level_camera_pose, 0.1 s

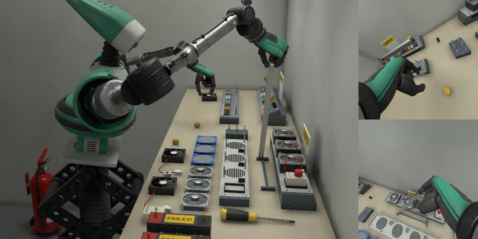R 285 263 1358, 6 84 53, 99 0 -11, 4, tips 15 33 124, 16 60 125, 7 45 63, -10 42 56, -22 42 51. L 114 497 1914, 1 100 0, -99 1 -15, 18, tips 15 -24 125, 16 -70 125, 6 -44 74, -10 -40 66, -22 -40 59. Base. Camera 1509, 0 31 95, 100 1 0
R571566589506584553599500489004t500500500i500500500m500500500r500500500l500500500 L529624728501600500401501485018t500500500i500500500m500500500r500500500l500500500 B500500500

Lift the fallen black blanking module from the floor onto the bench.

R572564593506583555599499489000t502520492i503481492m500499500 L529624728501600500401501485017r500499500
